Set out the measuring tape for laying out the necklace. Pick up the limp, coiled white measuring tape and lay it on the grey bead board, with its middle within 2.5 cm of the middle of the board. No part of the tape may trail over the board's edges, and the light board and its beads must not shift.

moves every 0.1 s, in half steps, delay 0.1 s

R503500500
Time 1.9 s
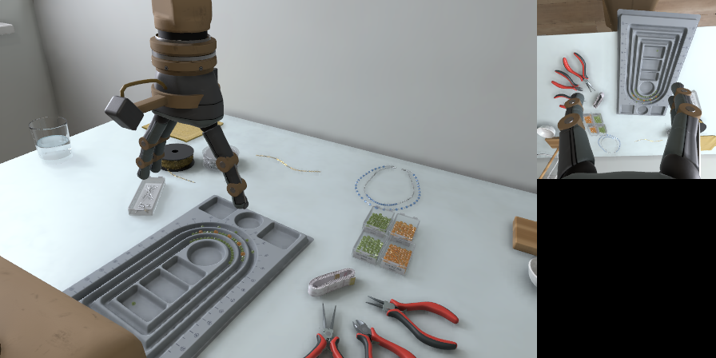C530 R481555344500600500413500549106t500437622i510562623m490562623e454473306

R515510506502504499500t500506500i500494500m500494500
R534524513503510497500t500512500i500489500m500489500
R551538520505516496500i500489500m500489500
R564548527508520494500t500510499i500490499m500490499
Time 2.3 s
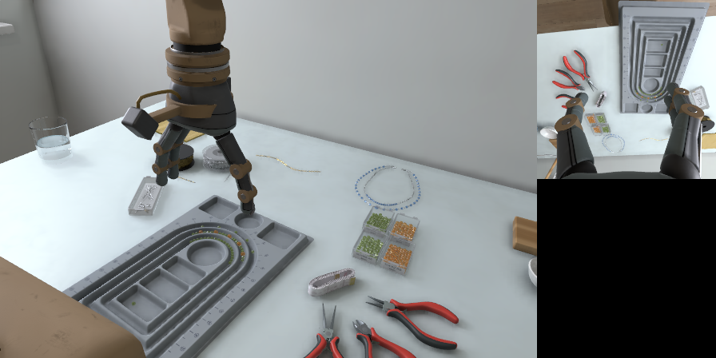C530 R487560347502600502416500555092t500446623i510553624m490553624e459476310

R574556532508524491500t500507499i500490499m500490499
R579562533508526491500t500506500i500489500m500489500
R579566533508528491500t500505500i500488500m500488500
R579568533509528490500t500506500i500487500m500487500
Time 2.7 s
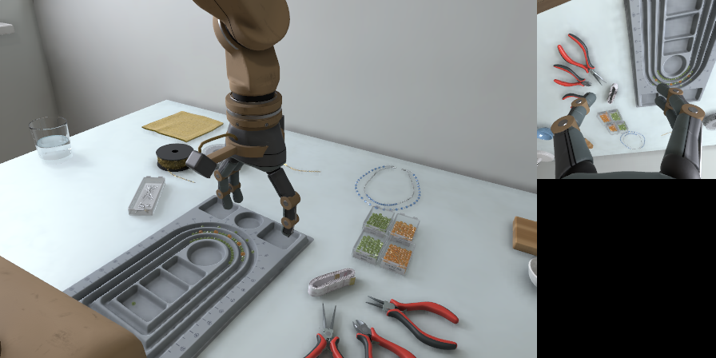C530 R504574354508600506429502570073t500454622i510541623m490541623e470486319

R578570534509526490500t500507500i500489500m500489500
R576574533509526490500t500508500i500495500m500495500
R568570529509526490500t500509500i500497500m500497500
R557564525509522490500t500509500
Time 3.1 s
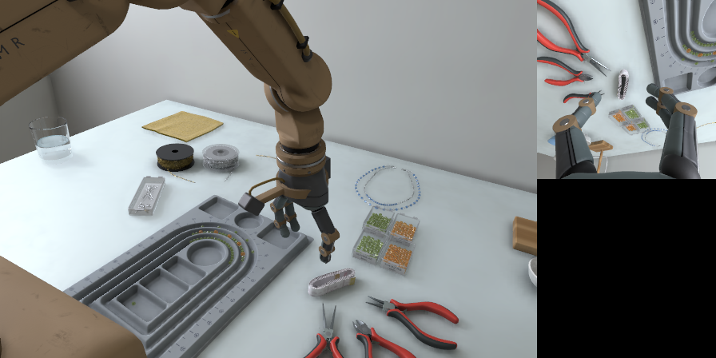C530 R520590361515598509444501583055t500462622i510532623m490532623e480504325

R547552519508518491500t500499500i500496500m500496500
R536540515505514493500t500509499i500490499m500490499
R523526509505510496500t500502500i500499500m500499500
R511512504t500510499i500495499m500495499
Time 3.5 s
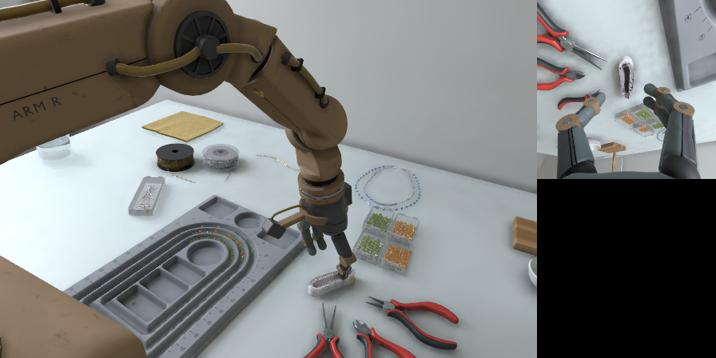C530 R528599364520597511454500589042t500469622i510526623m490526623e483516327

Rt500499500i500505500m500505500
Rt500499500
hold
R501510502
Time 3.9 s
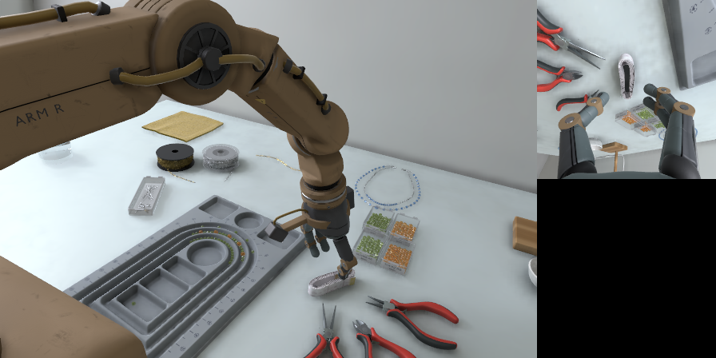C530 R528599364521597511454500589046t500470622i510530623m490530623e483516327

R504526505
R507538505500502500500
R508540504
R508532504
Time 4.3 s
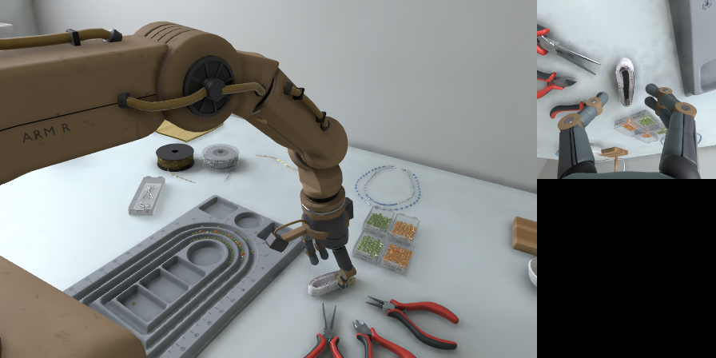C530 R529607365521597511455500589047t500469622i510530623m490530623e484524327

R505522503
R504512502
hold
hold
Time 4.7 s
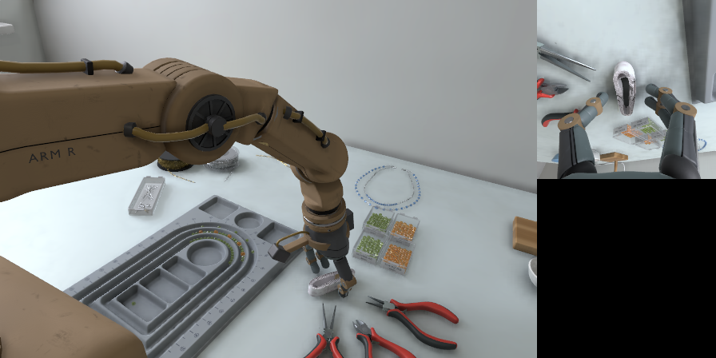C530 R530610365521597511455500589047t500469622i510530623m490530623e484529327

hold
Rt500506500i500494500m500494500
Rt500512500i500489500m500489500
Rt500512500i500488500m500488500
Rt500512500i500488500m500488500
Rt500512500i500489500m500489500
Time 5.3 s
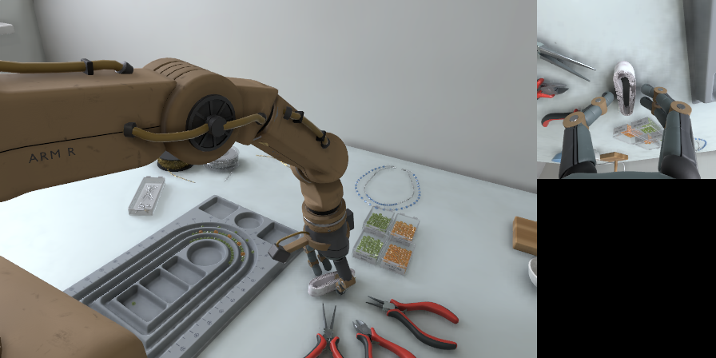C530 R530610365521597511455500589027t500480622i510521623m490521623e484529327

Rt500504500i500497500m500497500
Rt500508497i500494498m500494498
Rt500517492i500487495m500487495
Rt500523487i500481492m500481492
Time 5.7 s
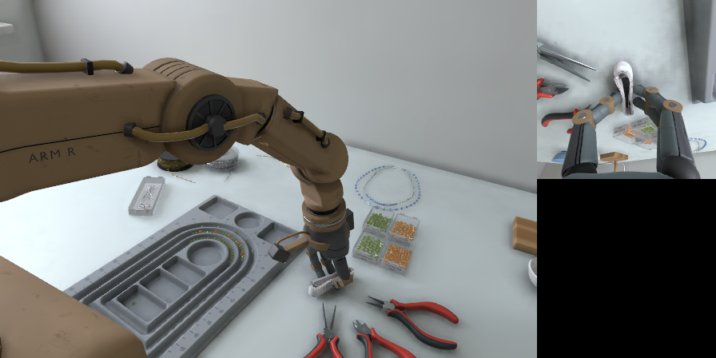C530 R530610365521597511455500589010t500489621i510513622m490513622e484529327

Rt500518490
R500492500
R497480500i500487495m500487495
R490470500500508500500t500515492i500488495m500488495
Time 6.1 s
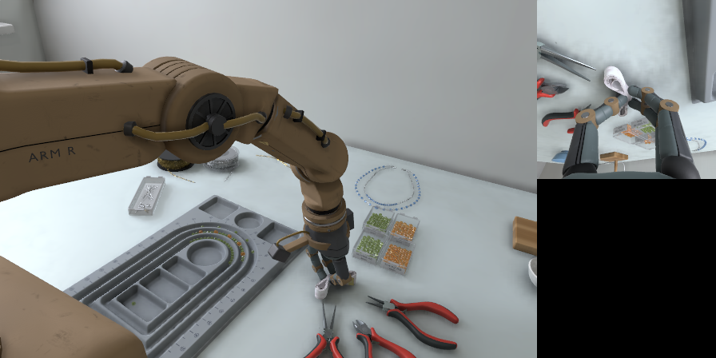C530 R530608365521597511455500589000t500494619i510508621m490508621e484526327

R481464503500518500500
R468462506500526500500t500514492i500489495m500488495
R455460509498532501500t500514493m500489496
R444466510498534501500t500513493i500490496
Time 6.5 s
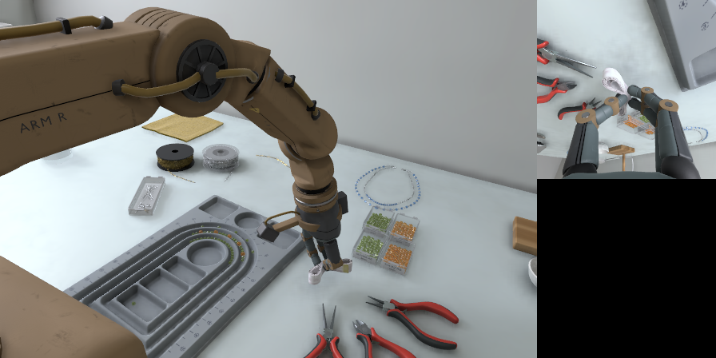C530 R524600366523597508469500595000t500494619i510508621m490508621e480515330

R438474510500536500500t500512494m500490496
R435480510501536502500
R434484511500536503500t500511495i500491497
R434488511498536501500t500510495i500492497m500491497
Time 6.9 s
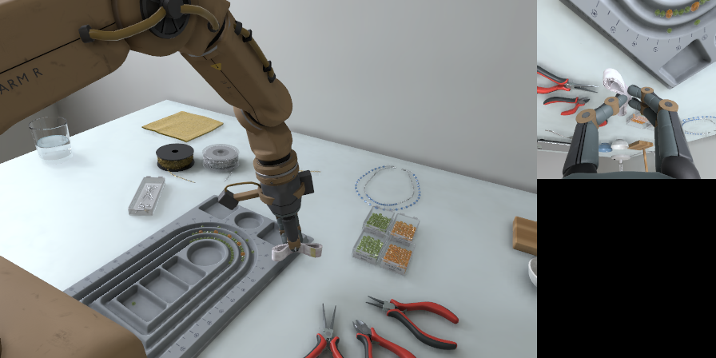C530 R510595369524597501496500600000t500494620i510508621m490508622e471507333

R434492511498536501500m500492497
R434496511501536502500t500509496
R434500511501536502500t500508496i500493497m500493497
R434502511500536503500t500507497i500494498m500494498
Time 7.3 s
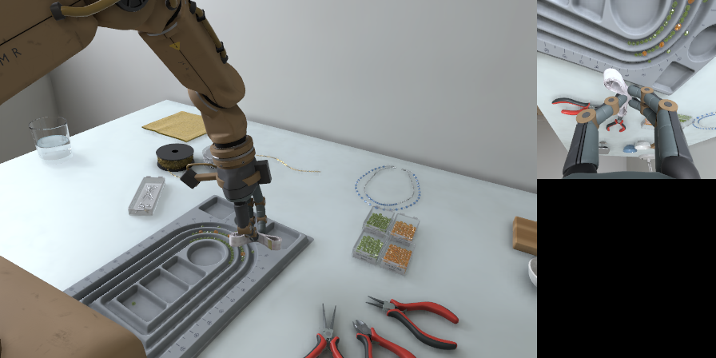C530 R495593372524597495523500597000t500494620i510508622m490508622e463505337

R435506512500536503500i500495498
R441512510501532502500t500506497m500495498
R447518508501530502500
R461520506500524503500t500505498i500496499
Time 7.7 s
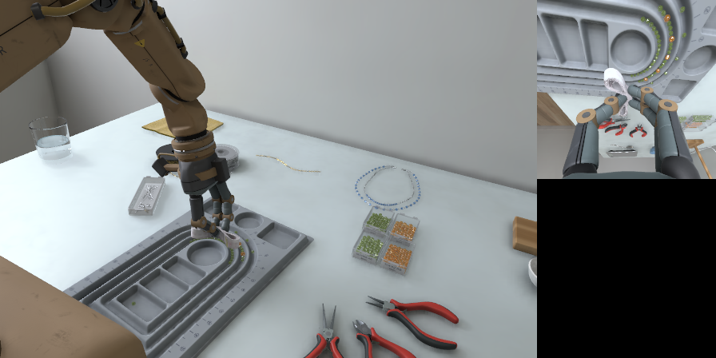C530 R481595374522597489548500588001t500493620i510508622m490509622e456507341

R480520504498518501500m500496498
R491514502500510500500
Rt500505498m500496499
R502500499501500502500
